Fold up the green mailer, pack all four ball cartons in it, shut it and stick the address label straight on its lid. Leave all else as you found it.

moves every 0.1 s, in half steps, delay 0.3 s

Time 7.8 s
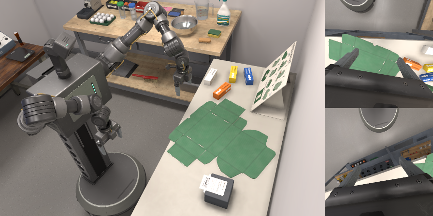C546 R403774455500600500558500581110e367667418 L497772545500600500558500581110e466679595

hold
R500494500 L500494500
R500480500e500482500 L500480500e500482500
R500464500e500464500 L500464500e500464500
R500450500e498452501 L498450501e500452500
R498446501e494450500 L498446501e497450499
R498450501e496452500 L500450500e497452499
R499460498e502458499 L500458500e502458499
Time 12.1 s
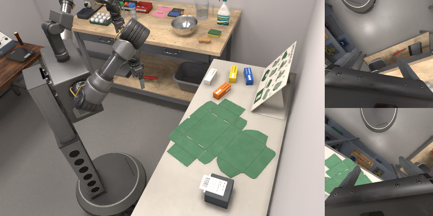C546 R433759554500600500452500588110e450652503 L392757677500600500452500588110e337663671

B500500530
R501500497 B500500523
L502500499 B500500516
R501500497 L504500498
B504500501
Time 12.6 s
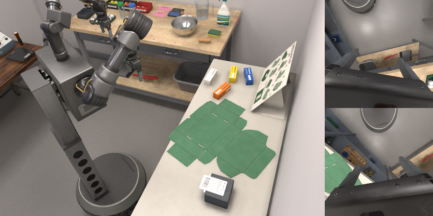C546 R428759567500600500440500580110e452652521 L370757683500600500440500580110e314663669

B513500500
B524500500
B534500500
B543500500
B552500500
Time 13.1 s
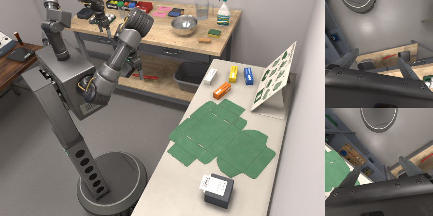C546 R429759570500600500438500578110e454652526 L369756685500600500438500578110e312663669

R503500501 B558500500
B563500500
B567500500
B568500501
B568500501
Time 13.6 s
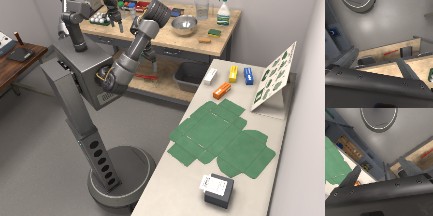C546 R450759587500600500438500578110e473652541 L390757702500600500438500578110e331663684

B565500500
B562500500
B557500501
B549500501
B540500500
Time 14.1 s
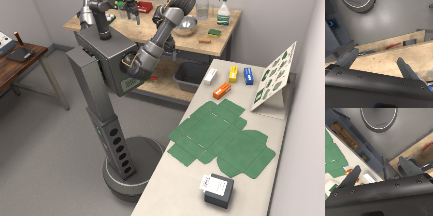C546 R479759610500600500438500578110e501652563 L418757725500600500438500578110e359663707

B531500500
B521500500
B509500500
B502500497
B499500491
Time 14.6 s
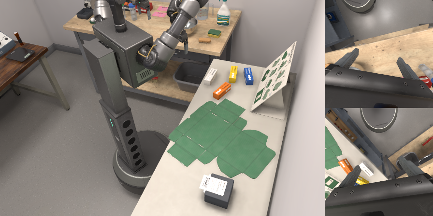C546 R496759624500600500438500578110e521652578 L436757739500600500438500578110e378663722

B500500482
B500500474
L507502501 B500500467
L506500500 B500500460
B500500452
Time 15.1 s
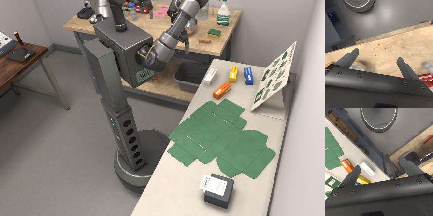C546 R497759621500600500440500580110e522652577 L441756738500600500440500580110e383663724

R498498496 B500500446
B500500440
R501500497 L502500499 B500500435
B500500430
B500500426
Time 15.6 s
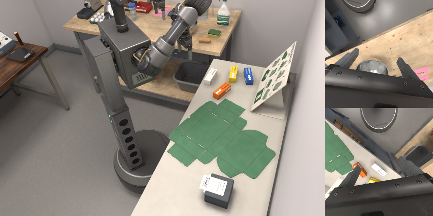C546 R503759606500600500455500589110e520652559 L467757730500600500455500589110e406663726

L501498497 B500500423
R498500496 B500500420
B500500417
B500500416
B500500415
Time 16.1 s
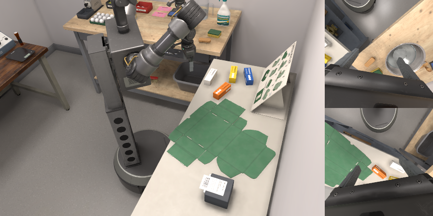C546 R506759580500600500481500598110e510652531 L506757709500600500481500598110e444663722

B500500416
B500500416
B500500418
B500500420
B500500423
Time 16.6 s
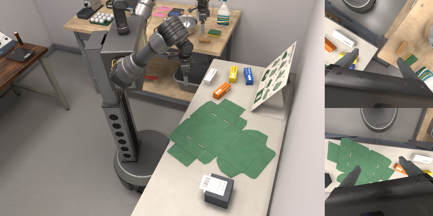C546 R500759549500600500512500599110e489652502 L540757673500600500512500599110e485663704

B500500427
B500500432
B500500437
B500500443
R501500502 L499500503 B500500450
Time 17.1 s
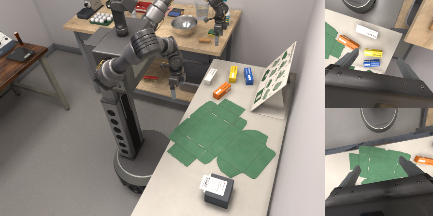C546 R487759525500600500540500592110e462652483 L560757632500600500540500592110e517663677

B500500455
B500500462
B500500471
L499500503 B500500479
R501498502 B500500486
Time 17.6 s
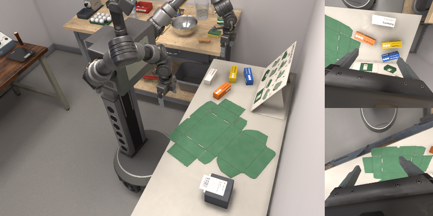C546 R474759511500600500557500582110e441652474 L567757602500600500557500582110e534663653

R502498504 L500500504
hold
hold
R500500500
hold
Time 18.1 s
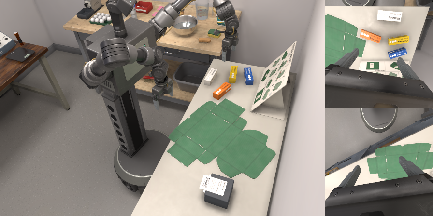C546 R470759508500600500561500579110e433652472 L567757593500600500561500579110e539663645

hold
hold
L502498506
L505498513499500498500
L507496523499498498500
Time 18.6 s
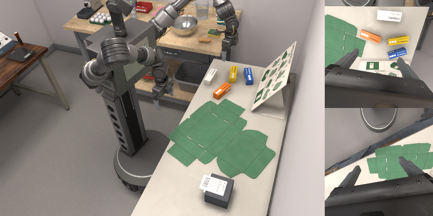C546 R470759508500600500561500579110e433652472 L567757594500600500561500579110e539663645

L508494531498498496500
L510494541498498496500e487498536
L512494551498498494500e483498542
L513496557498496494500e480502551
L511498565498496494500e479508559
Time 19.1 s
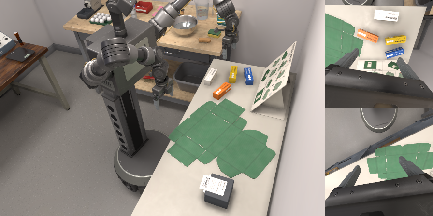C546 R470759508500600500561500579110e433652472 L569756599502600499561500580110e538664649

L509502570498498494500e476514564
L506506573496498495500e474518569
L501514575494500496500e471526572
L496522573494500496500e472534574
L490532569495502498500e472544574
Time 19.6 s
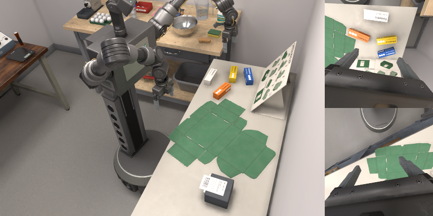C546 R470759508500600500561500579110e433652472 L572755615507600497559499581110e533665662

L484540561494504500500e475552571
L477550549492508501500e476562568
L473558535490512502500
L468566522488516503500
L465572504488520503500e492590544
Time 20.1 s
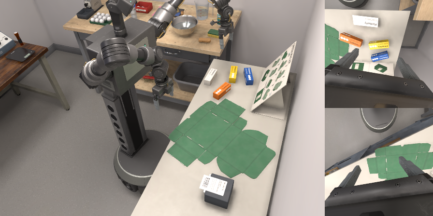C546 R470759508500600500561500579110e433652472 L570763632508599490560503580110e526675682

L462574486488524503500e500596532
L458576465488530503500e507602523
L457574448487534501500e513598510
L456568429487540499500e524600495
L457560416486544497500
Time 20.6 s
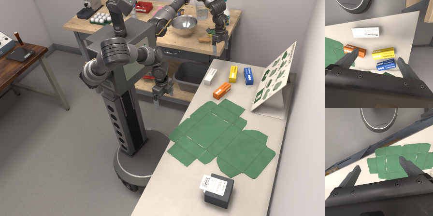C546 R470759508500600500561500579110e433652472 L561781634503598478573513567110e523696695

L457550405487548495500e540588466
L454544400489552494500e547578451
L458532392489556489500e552564437
L460522391490558487500e555552428
L459514396493558483500e554542421
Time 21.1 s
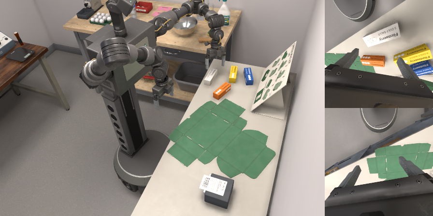C546 R470759508500600500561500579110e433652472 L550797614494595468593517533110e529720692

L464504402495554483500e555524417
L467498410497550482500e553508413
L474494420499544483500e550492412
L477490429502536484500e545482415
L485488441504528483500e539470417
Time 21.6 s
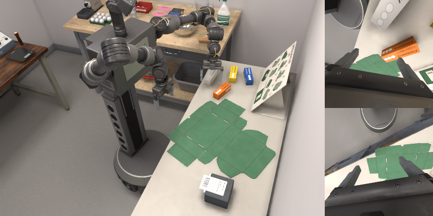C546 R470759508500600500561500579110e433652472 L540801588490593466599505484110e542733674

L490486450507522484500e535462421
L498486458508518484500e530452427
L503484466508514484500e524446432
L507484475508510484500e517444437
Re500498500 L512482482508508484500e512444441
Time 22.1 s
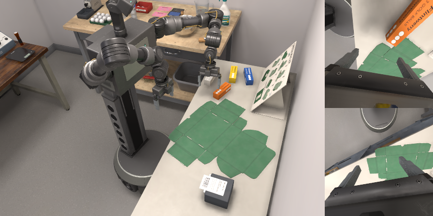C546 R470759508500600500561500579110e433652473 L536798572494596471590492457110e553728652

L516480487510508483500e509444449
L518480491508506484500e504446451
L518480492508504484500e502446458
L520482496507504484500e499452466
L519484499507504486500e497462467
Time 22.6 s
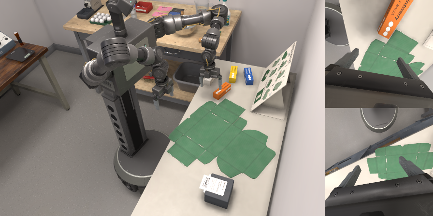C546 R470759508500600500561500579110e433652473 L539794567507597479584483448110e557714636

L518486501506502489500e496464476
L515488500504500490500e497468482
L512490502503500492500e497476486
L506492500502500495500e498486490
L504496500e498490494
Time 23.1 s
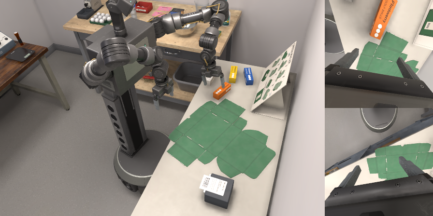C546 R470759508500600500561500579110e433652473 L544790566518597484580476445110e557702628

Le499496498
hold
hold
hold
hold
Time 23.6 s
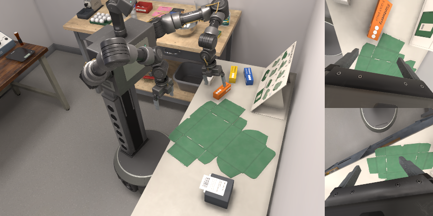C546 R470759508500600500561500579110e433652473 L545789566521597485579474445110e556699626

hold
R500500500500504500500
R500502500500508500500
R499504498500512500500
R501504497499516498500
R500506496499522498500
R500508496497526499500
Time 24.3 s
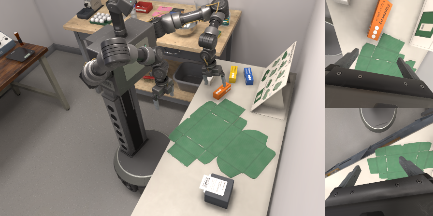C546 R470759508500600500564500577110e433652473 L545789566521597485579474445110e556699626

R500508496498532501500
R500508496500536500500
R500510494499540498500
R500512494498542496500
R501514493498546496500
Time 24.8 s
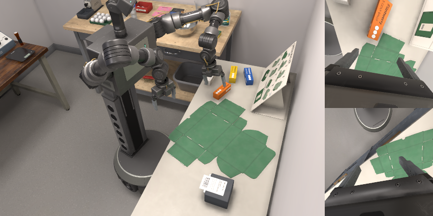C546 R471761507500600499580500560110e434653472 L545789566521597485579474445110e556699626

R501514491499552498500
R501516491499556498500
R501516491498558496500
R501518491498562496500
R500516489498564496500
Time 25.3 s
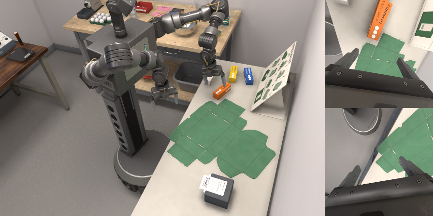C546 R471764505502600497597499523110e436656470 L545789566521597485579474445110e556699626

R500518489498568496500
R500520489498572494500
R498520490498574494500e513522490
R500518489499574492500
R500520489499576492500
